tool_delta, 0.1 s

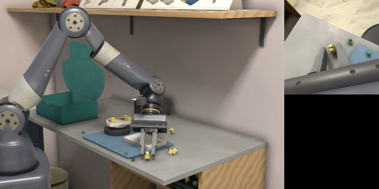R 17 453 1207, -8 76 -64, -99 0 11, 23. Camera 480, 0 22 98, 100 0 0

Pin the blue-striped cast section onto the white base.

R500500500500500500501
